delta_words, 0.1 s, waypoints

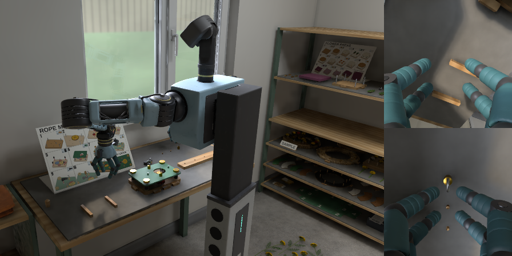R -60 745 1846, 0 100 0, 68 0 -73, 20, tips 19 -18 131, 19 18 131, -19 18 131, -19 -18 131. L -340 695 1311, 0 100 1, 93 0 -37, 41, tips 19 29 131, 19 -29 131, -19 -29 131, -19 29 131. Base. Camera 820, 1 34 94, 100 -4 0

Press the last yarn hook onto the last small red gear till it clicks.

R down 24 near 1 tipaway 0 open 1t500499500i500500500m500500500r500500500 L near 1 tipaway 0 close 1t500500500i500500500m500501500r500500500 B500500500
